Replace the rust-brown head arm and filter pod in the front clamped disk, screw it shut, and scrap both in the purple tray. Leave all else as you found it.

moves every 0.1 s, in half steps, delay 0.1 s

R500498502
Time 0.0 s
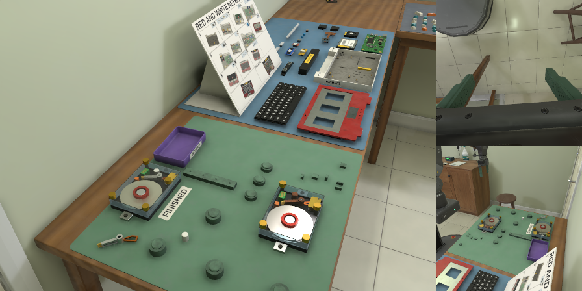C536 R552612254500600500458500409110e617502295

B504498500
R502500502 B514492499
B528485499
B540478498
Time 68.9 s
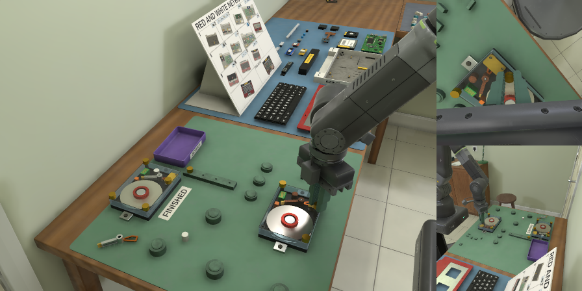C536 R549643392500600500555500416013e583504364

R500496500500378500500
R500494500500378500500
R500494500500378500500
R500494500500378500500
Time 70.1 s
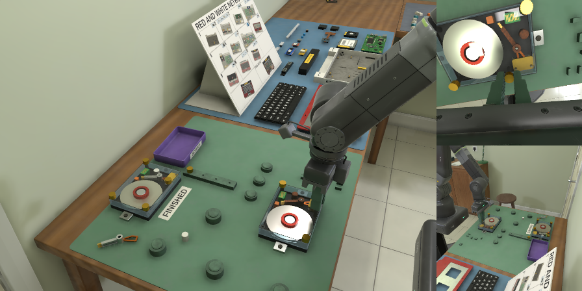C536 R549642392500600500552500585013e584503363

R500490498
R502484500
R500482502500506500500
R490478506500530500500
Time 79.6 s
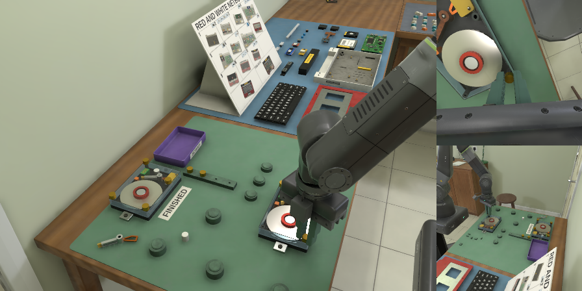C536 R539644371500600500576500435013e580504353

R500498500500378502500
R500498500500378500500
R500498500500378500500
R500498500500378502500
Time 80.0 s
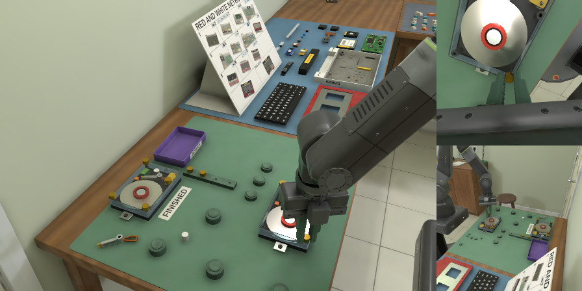C536 R539644371500600500598500519013e580504353

R500498500500378502500
R502498500500378500500
R502498500500404500510
R502498500500452500508
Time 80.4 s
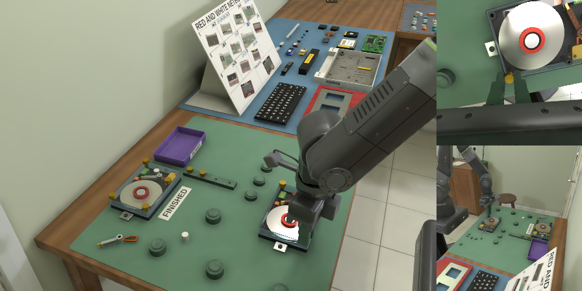C536 R539644371500600500546500589013e580504353

hold
hold
hold
hold
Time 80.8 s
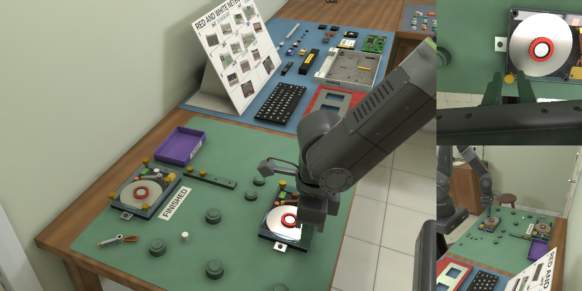C536 R539644371500600500527500596021e580504353

R500500500500526500500
R500500500500574500500
R502500500500608500500
R502500500500620500500
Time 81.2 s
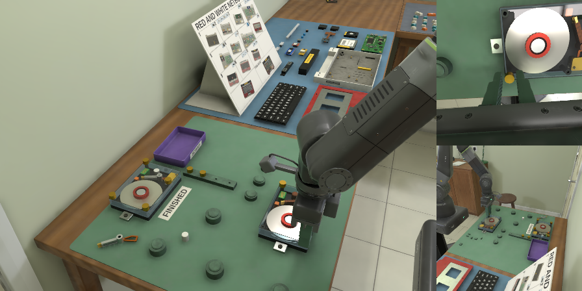C536 R539644371500600500549500587021e580504353

R502500500500622500500
R500498500500622500500
R500498500500620500500
R502500500500620500500
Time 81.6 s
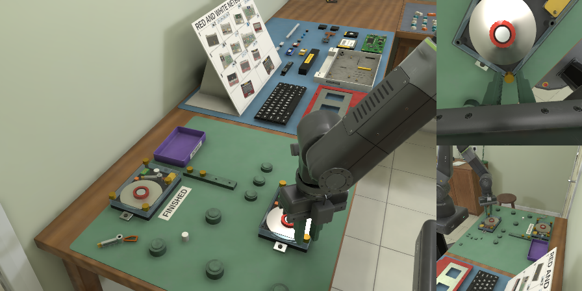C536 R539644371500600500599500517021e580504353

R502500500500622500500
R502500500500622500500
R500498500500622500500
R502498500500622500500
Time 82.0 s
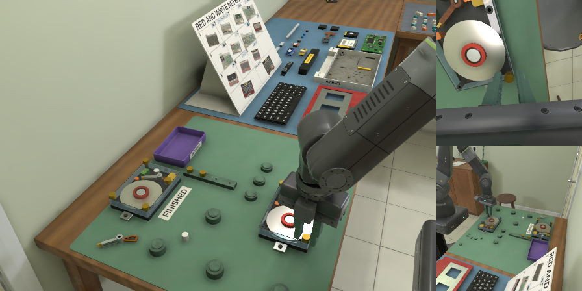C536 R539644371500600500575500434021e580504353

R502500500500620500500
R502500500500620500500
R500500500500622500500
R500498500500622500500
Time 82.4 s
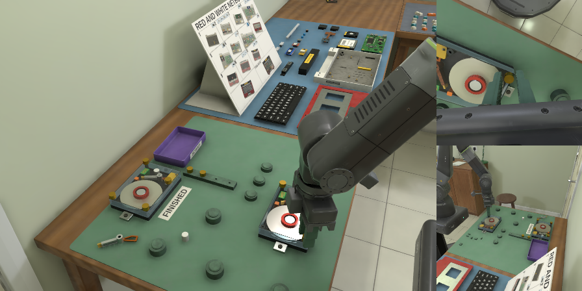C536 R539644371500600500496500400021e580504353

R500500500500622500500
R502500500500622500500
R502500500498620500500
R502498500498620500500
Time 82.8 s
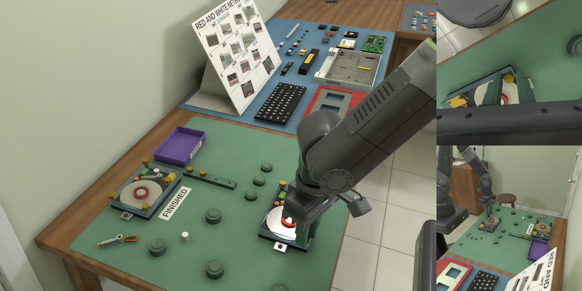C536 R539644371500600500420500441021e580504353

R500498502500622500500
R500498500500622500500
R502500500500622500500
R502500500500622500500
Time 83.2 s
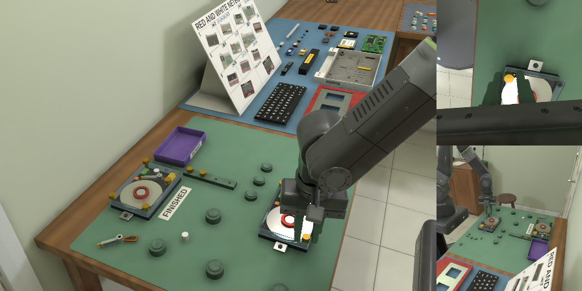C536 R539644371500600500403500525021e580504353

R502500500500620500500
R500500500500620500500
R500498500500596500479
R500498500500554500500
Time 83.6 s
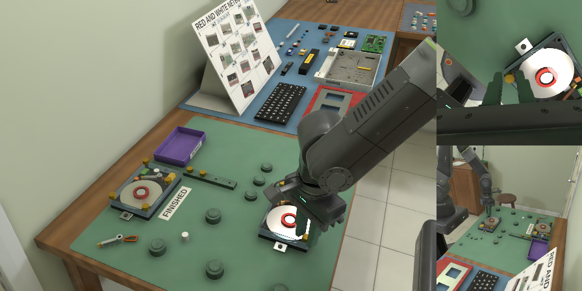C536 R539644371500600499458500591021e580504353

R502500500500520500500
hold
R502500500
hold
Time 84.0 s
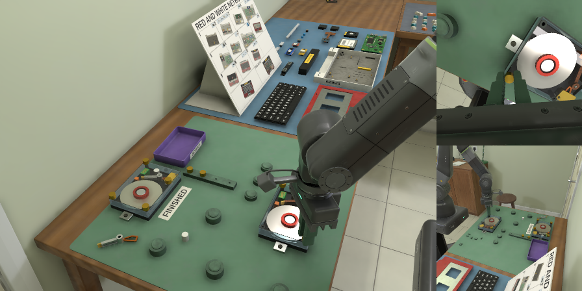C536 R539644371500600500482500598013e580504353

hold
R502500500500500500500
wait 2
R502500500500450500500
R502500500500400500500
R502500500500380500500
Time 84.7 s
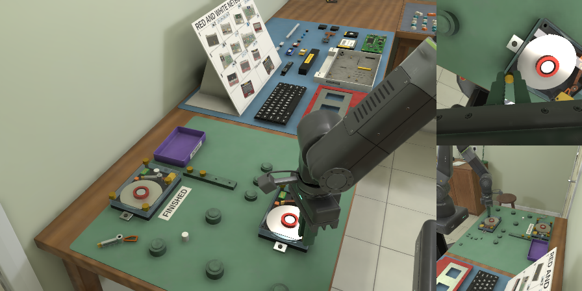C536 R539644371500600500469500595012e580504353

R502500500500378500500
R502500500500378500500
R502500500500378500500
R502500500500378500500
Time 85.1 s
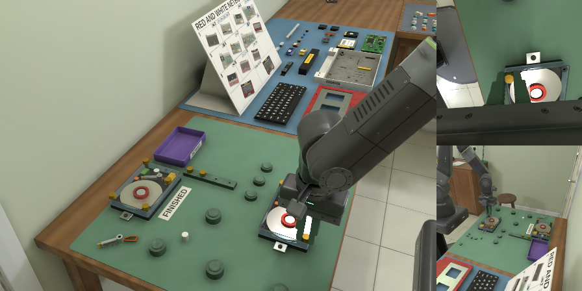C536 R539644371500600500407500536013e580504353

R502500502500378500500
R500500502500378500500
R500500500500378500500
R500500500500378500500
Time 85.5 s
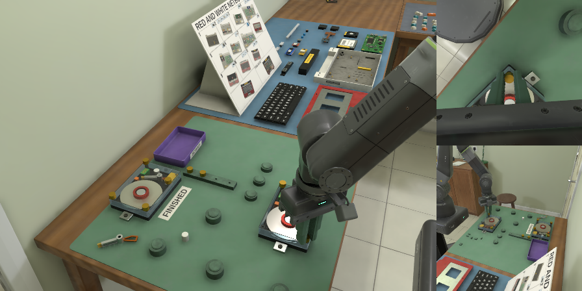C536 R539644371500600500414500449013e580504353

R500500500500378500500
R500500500500378502500
R500500500500378502500
R500500500500378500500
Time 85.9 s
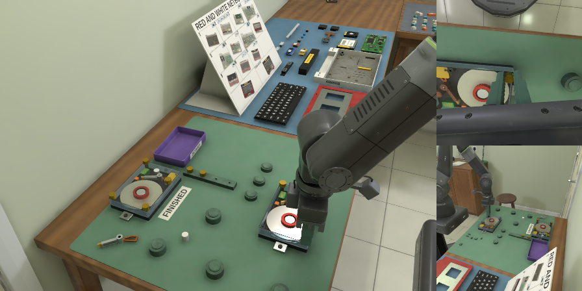C536 R540644371500600500486500401013e580504353

R500500500500378500500
R500500500500378500500
R500500500500378502500
R500500500500378502500
